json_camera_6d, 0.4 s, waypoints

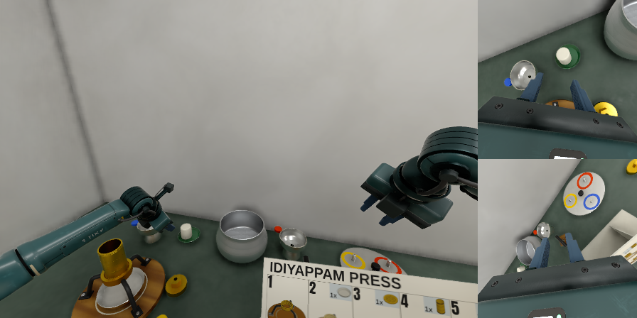R 306 121 407, 10 60 79, 62 58 -52, 32. L -260 224 651, 4 55 84, 72 56 -40, 55. Base. Camera 583, 0 -94 -33
{"right": {"position": [0.306, 0.121, 0.407], "rotation": [0.777, -0.545, 0.314, 0.621, 0.585, -0.521], "gripper": 0.032}, "left": {"position": [-0.260, 0.224, 0.651], "rotation": [0.690, -0.620, 0.375, 0.723, 0.563, -0.400], "gripper": 0.055}, "base": [0.000, 0.000, 0.000]}

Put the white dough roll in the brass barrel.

{"right": {"position": [0.306, 0.121, 0.407], "rotation": [0.777, -0.545, 0.314, 0.621, 0.585, -0.521], "gripper": 0.032}, "left": {"position": [-0.233, 0.268, 0.703], "rotation": [0.208, -0.903, 0.377, 0.977, 0.172, -0.127], "gripper": 0.055}, "base": [0.000, 0.000, 0.000]}
